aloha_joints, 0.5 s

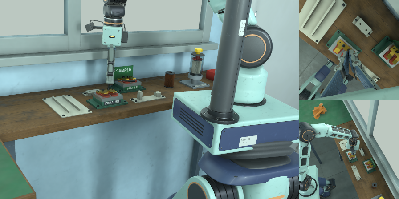R joints -61 32 -37 109 26 47 120, 424 241 89, 1 0 -100, 94 -35 1, 4. Torso joints 316. Camera -705 610 454, 85 -40 -35, -39 -92 8
[-1.070, 0.554, -0.653, 1.909, 0.452, 0.821, 2.103, 0.03, 0.316]

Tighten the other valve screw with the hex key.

[-1.228, 0.632, -0.857, 1.911, 0.613, 0.876, 2.831, 0.00, 0.316]
